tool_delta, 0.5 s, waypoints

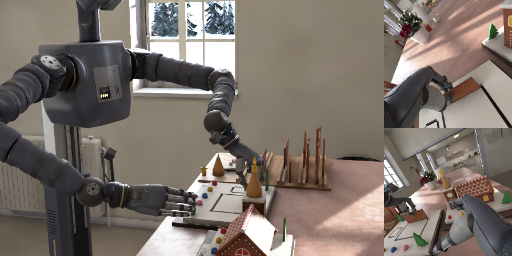R -53 456 1210, 57 44 69, 81 -20 -55, 96, tips 15 -12 123, 21 106 124, 4 106 125, -13 107 122, -28 104 102. L 166 496 1404, 2 100 0, -97 2 26, 1, tips 15 -37 123, 24 -52 125, 7 -53 125, -10 -43 56, -22 -42 51. Base. Camera 1480, 0 22 98, 100 2 0

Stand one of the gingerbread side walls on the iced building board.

R500500500i500500500r500500500 L501501504500500500499t501493498i498504499m499503499r500501500l500500500 B500500501
